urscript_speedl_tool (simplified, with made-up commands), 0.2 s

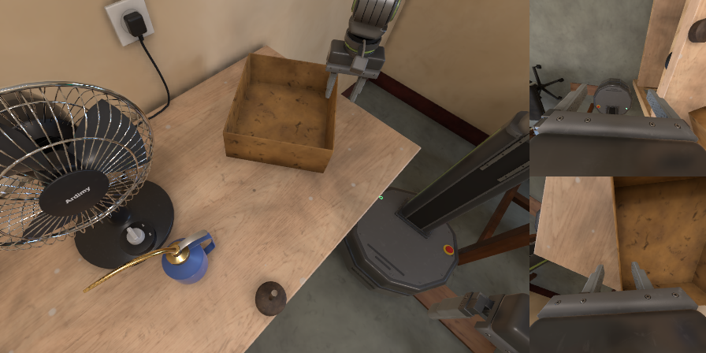R 207 450 495, 0 100 0, -98 0 18, 50. L 298 394 -24, 0 100 0, -71 0 71, 110. Camera 1463, 4 87 50, 100 -5 0

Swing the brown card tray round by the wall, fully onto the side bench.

right: speedl(in_tool([-0.002, -0.004, -0.002, 0.00, 0.00, 0.00]), a=5)
right: rq_move(140)
left: speedl(in_tool([0.000, 0.000, 0.000, 0.00, 0.00, 0.00]), a=5)
left: rq_move(0)
